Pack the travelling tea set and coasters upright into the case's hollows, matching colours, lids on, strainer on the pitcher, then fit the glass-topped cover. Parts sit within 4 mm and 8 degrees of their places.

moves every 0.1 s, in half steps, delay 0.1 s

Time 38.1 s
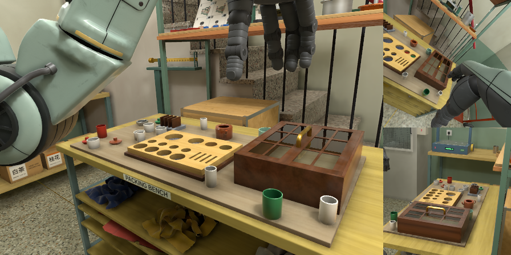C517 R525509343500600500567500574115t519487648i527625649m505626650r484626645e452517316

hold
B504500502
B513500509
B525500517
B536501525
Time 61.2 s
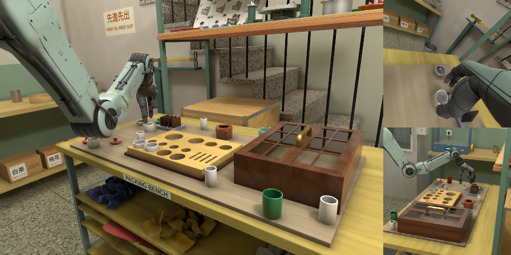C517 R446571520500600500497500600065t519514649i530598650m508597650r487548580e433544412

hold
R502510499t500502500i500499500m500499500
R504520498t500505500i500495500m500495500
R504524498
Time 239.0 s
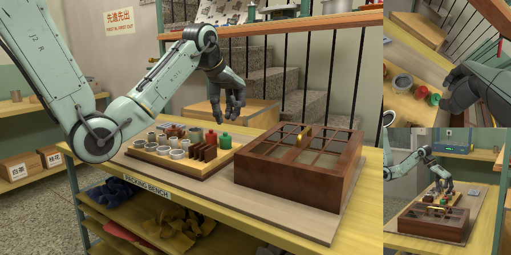C517 R522554442500600500569500573034t519530649i531583650m508582650r487548580e445543375

hold
hold
hold
R504480495500510500500
R512464492500520500500
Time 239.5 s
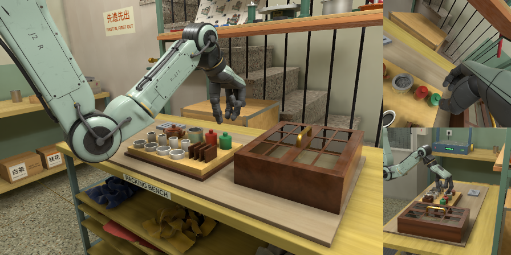C517 R522554442500600500570500572034t519530649i531583650m508582650r487548580e446543375

R522464486500528500500
R535472480500534500500
R542478476500536500500
R543486474498538501500
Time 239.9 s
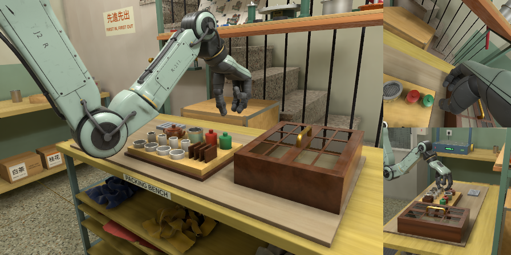C517 R528546438500600501584500554034t519530649i531583650m508582650r487548580e450541378

R545490473497538499500
R544494471499536498500
R544496471500536500500
R546498472500538500500
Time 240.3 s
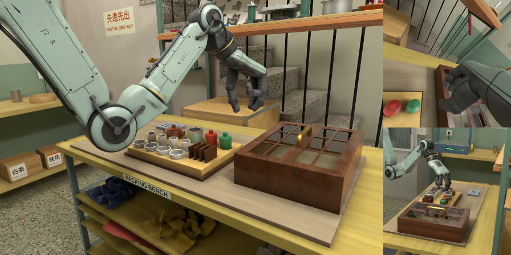C517 R538544432500600501596500528034t519530649i531583650m508582650r487548580e455539381

R546500472499538498500
R545500473497536499500
R545500473497536499500
R546500472499536498500
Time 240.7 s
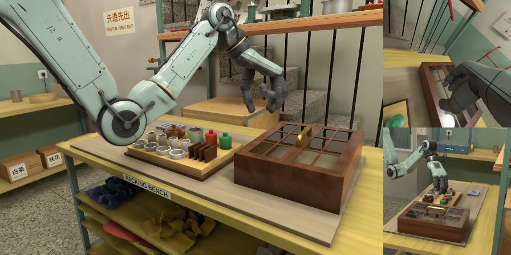C517 R549544425499600500600501499034t519530649i531583650m508582650r487548580e460536383

R544502471500536500500
R544502471500538500500
R545502473499538498500
R545504473499536498500
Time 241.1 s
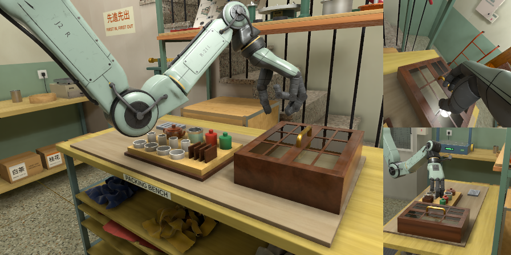C517 R559545419499600500595501470034t519530649i531583650m508582650r487548580e467532386

R545506473499536498500
R543510474497536499500
R537516479498528501500
R526520485500520500500
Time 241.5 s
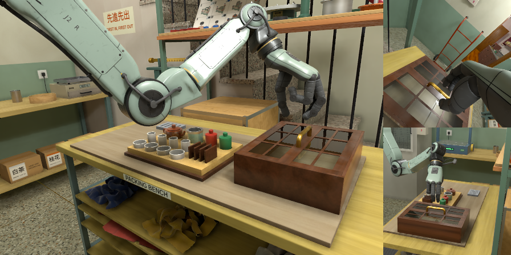C517 R568547413499600500584500445034t519530649i531583650m508582650r487548580e474527388

R513512491499512498500
hold
hold
hold
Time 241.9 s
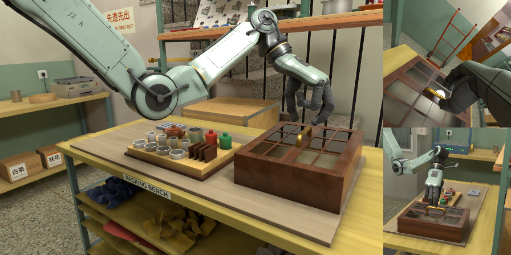C517 R571549411500600500579500439034t519530649i531583650m508582650r487548580e476526388

hold
hold
R500512500t500503500i500498500m500497500
R501522502t500505500i500496500m500495500
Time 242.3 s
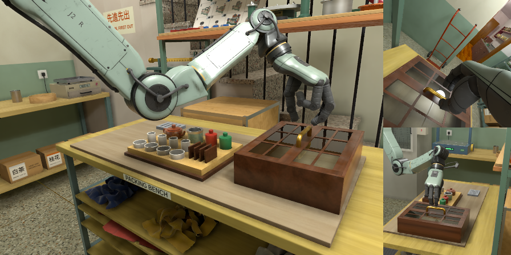C517 R571550411500600499579500439033t519530649i531582650m508582650r487548580e475526388

R501528502
R500528500t500505500i500496500m500495500
R500528500t500504500i500496500m500495500
R500522500502500499500t500504500i500496500m500495500
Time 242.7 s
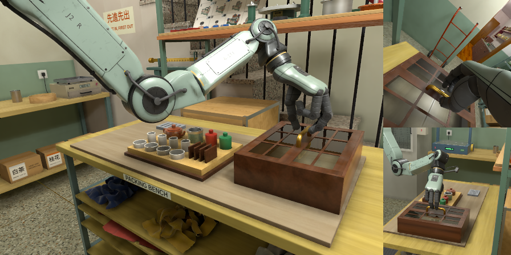C517 R571556412500600499579500439022t520536649i531577650m508575650r487548580e474527387

R500512500t500504500i500496500m500495500
R500504500t500504500i500496500m500495500
Rt500504500i500496500m500495500
Rt500504500i500496500m501500500
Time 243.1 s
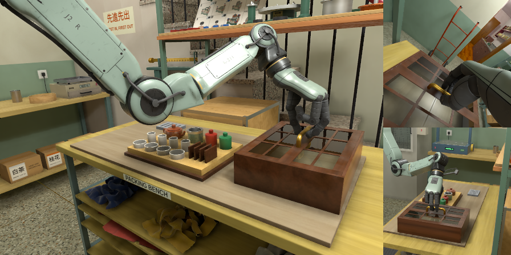C517 R571558412500600500580500439012t520541649i531573650m508570650r487548580e473528387

Rt500504500i500496500
Rt499500500i500496500
Rt500501499i499500500m500498499
Rt501512496i499495498m499492497r500500498
Rt502524491i498489496m499488495r500500496
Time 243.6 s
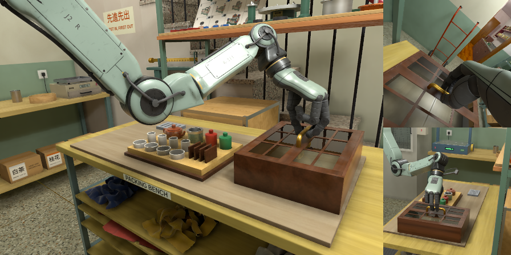C517 R571558412500600500579500439009t520543648i530570650m509570650r487548579e473528387

R500498500t503531487i498485494m498485493
R500488500r500500496
R500476500r500500497
R500456500i497486494r500500497
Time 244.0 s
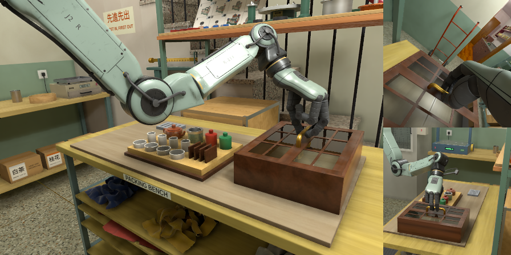C517 R571557412499600500579500439006t519544648i531569650m507569650r487549574e473528387

R500436500r500500497
R499412498r500501497
R497406499500498500500
R489420505500490500500r500501497
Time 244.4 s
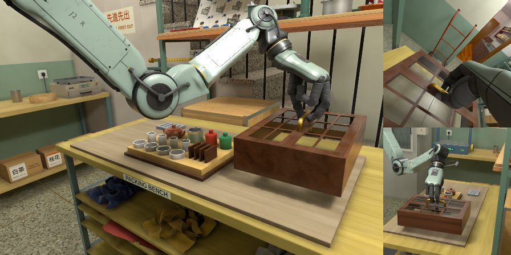C517 R571542412500600500580500440006t519544648i531569650m507569650r487549571e477524389

R478438509500480500500
R458456519500472500500
R439472526500466500500i497485494r500501498
R430486531500464500500
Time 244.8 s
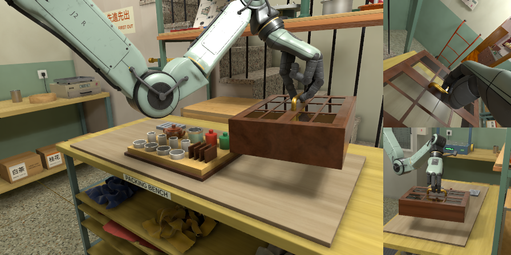C517 R563534416500600500590500457006t520544648i531570650m507569650r487550568e473527389

R430490531500464500500
R430492531501464502500
R432492530501464502500
R432492530500464500500
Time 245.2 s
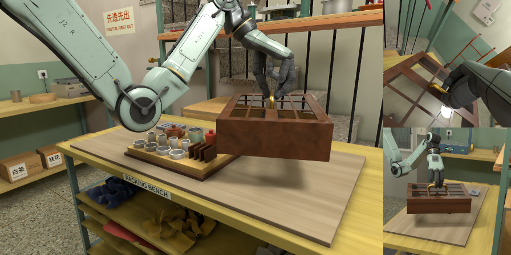C517 R548534423500600500599500484006t520544648i530570650m507569650r487551567e464533387

R430492531500464500500
R430492531501464502500
R430492531501464502500
R430492531501464502500
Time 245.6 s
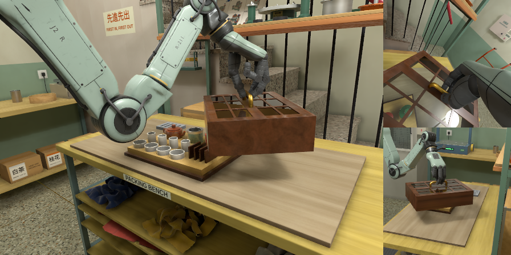C517 R532534430500600500599500512006t520544648i530570650m507569650r487551567e455538385

R432492530501464502500
R432492530501464502500t502529488m500486493r499501500
R432490530501464502500
R430492531500464500500
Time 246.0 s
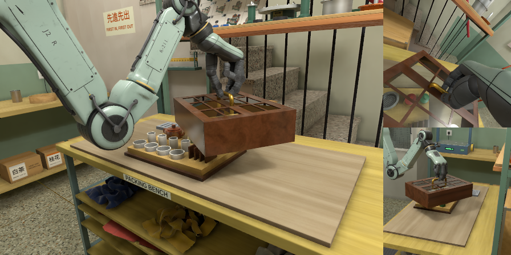C517 R517534437500600500592500539006t520545648i530570650m507569650r486551567e449540383

R430492531500464500500
R430492531501464502500
R432492530501464502500
R432492530501464502500
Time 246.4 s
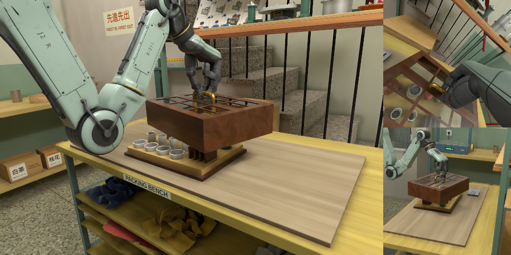C517 R502534444501600499578500563006t519545648i530570650m508569650r486552567e443542382

R435494531501466502500
R444500526501474502500
R454508519501484502500
R476516510501492502500
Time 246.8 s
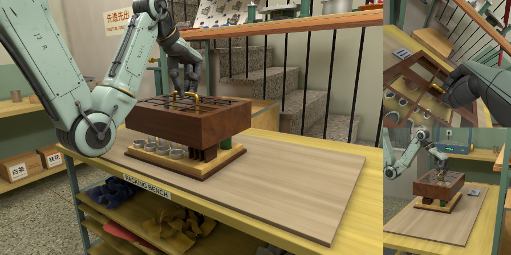C517 R489536450500600499563500578006t519545648i530569650m508569650r486552567e439543380

R492518502
R499510498
hold
hold
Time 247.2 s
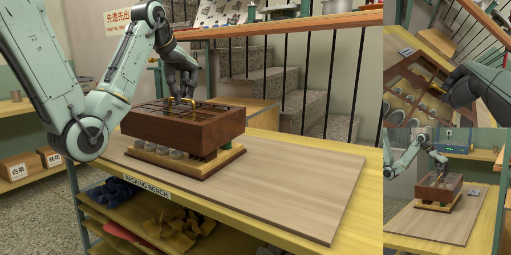C517 R488539450500600500562500578006t519544648i530569650m508569650r486552567e437544378

hold
hold
hold
hold
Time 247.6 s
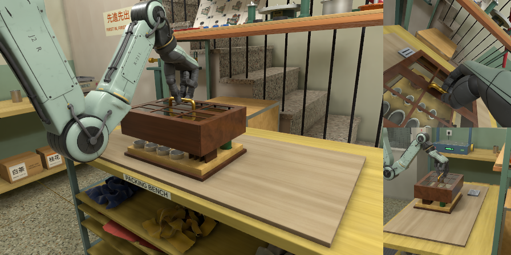C517 R488539450500600500562500578006t519544648i530569649m508569650r486552567e437544378

hold
R489498496502500495500
R479506495502500490500
R479510495501502488500
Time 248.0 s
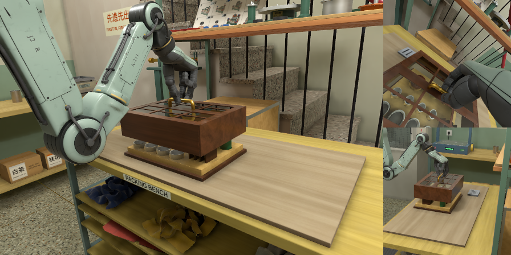C517 R487541450503600500562498578006t519544648i530569650m508569650r486552567e433545375

R484512495501502488500
R489514496
R496514497
R499504498t503528488m499484491
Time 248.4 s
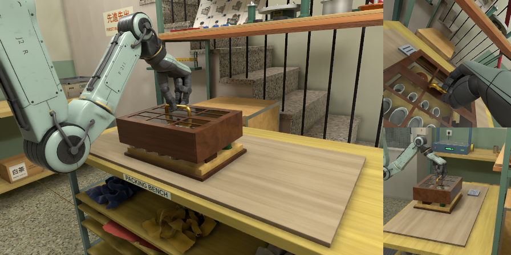C517 R485546450508600500563495578006t519544648i530569650m508569650r486552567e428547369

hold
hold
hold
R499496498503498496500
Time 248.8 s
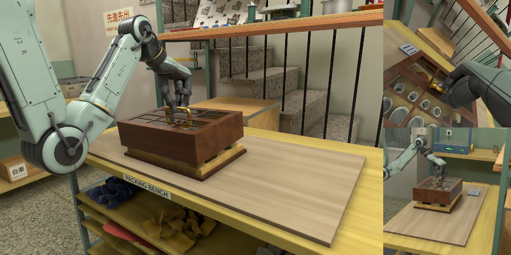C517 R484546450508600500563495578006t519544648i530569650m508569650r486552567e428547369

R497500499
R496506497
R499508498501500497500
R504504500
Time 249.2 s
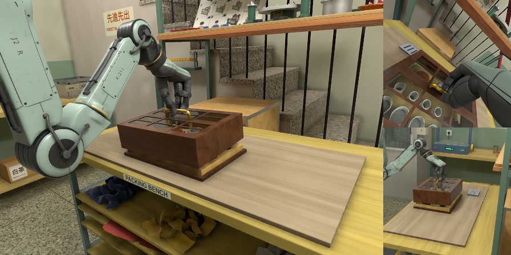C517 R484549450510599502562493578006t519544648i530569649m508569650r486552567e426547366

R509498500
R511496499501500502500
R512496501
R510498502499500503500
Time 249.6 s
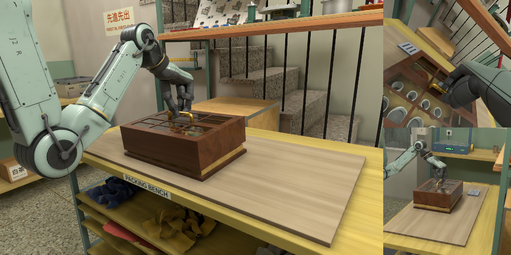C517 R487550450509600502562493578006t519544648i530569650m508569650r486552567e427547366

R507500501498500505500
R504498500498500505500
R503496501500500504500
hold
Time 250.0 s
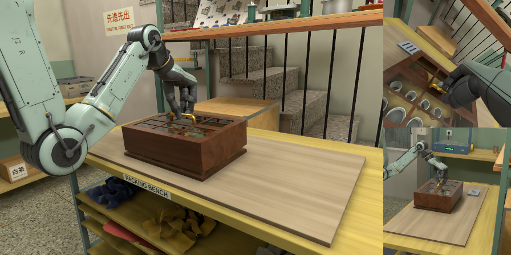C517 R488552450505600501562496578006t519544648i530569650m508569650r486552567e428547368

R499492498
hold
hold
R499498498
R499504498500500500500
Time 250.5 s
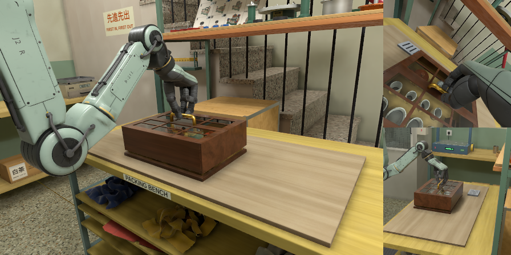C517 R488552450505600501562496578006t519544648i530569650m508569650r486552567e428547368

R497506499
R497504499
hold
hold
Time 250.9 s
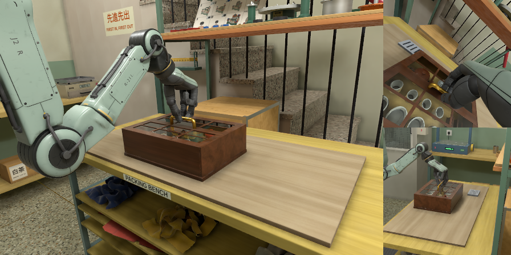C517 R488555450505600501562497578006t519544648i530569649m508569650r486552567e427547367

R499500498t501521492i498489496m500488494
Rt500507498i500496499m500496498
R499498498t500499500i500501500m500501500
hold
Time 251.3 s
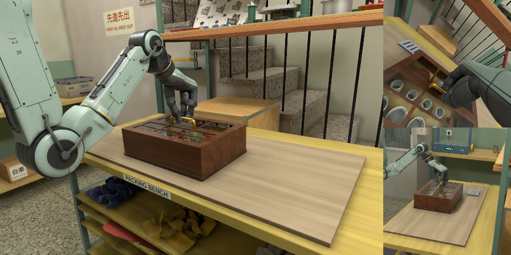C517 R488555450505600501562496578007t519544648i530570650m508570650r486552567e427547367

Rt500499500i500501500m499501500
hold
Rt500498500i500503500m500503500
R500498500t500492499i500507499m500507499r500499503
Rt500489500i500511500m501509500r500499506
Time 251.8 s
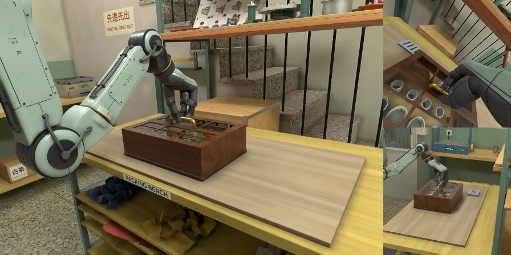C517 R488555450505600501562496578013t519541649i530573650m507573650r486552567e427547367

R500496500t500488500i500512500m500510500r501499506
R500482500t500489501i500512501m500510500r501499507
R500464500t500489500i500511500m500511499r500499506
R499446498t500489500i500511500m500511500r500498505
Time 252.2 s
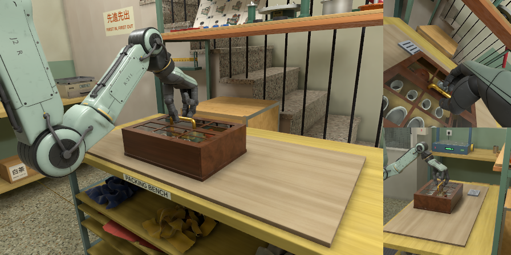C517 R488552450505600501562496578040t519528649i530587650m508585650r487550575e429547369

R500432500t501488500i500511500m500511500r500499503
R500436500t501489500i500510500m500510500
R500452500i500506500r500500501
R500474500t500496500i500502500
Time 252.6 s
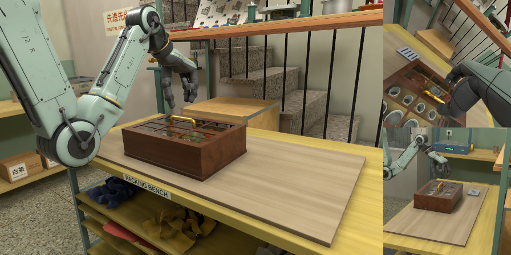C517 R488538450505600501562496578066t520514649i530600650m508598650r487549579e435545377

hold
hold
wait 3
R501500502
hold
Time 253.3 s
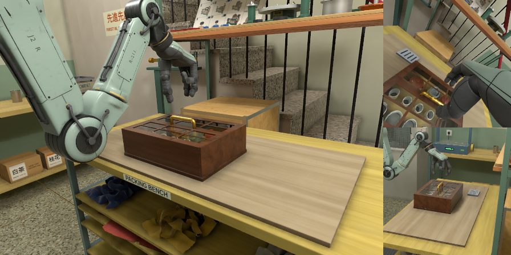C517 R488536450505600501562497578070t520511649i530601650m508600650r486548580e436544378

hold
hold
hold
hold
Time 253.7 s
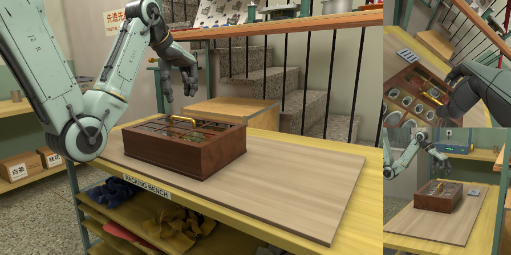C517 R488536450505600501562497578070t520511649i530601650m508600650r486548580e436544378

hold
hold
hold
hold
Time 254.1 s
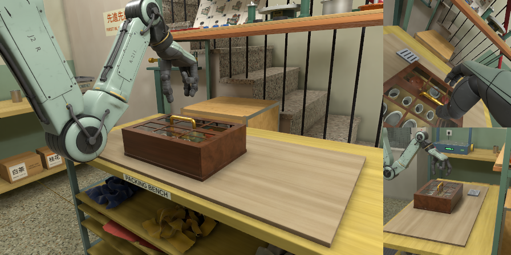C517 R488536450505600501562496578070t520511649i530601650m508600650r486548580e436544378

done
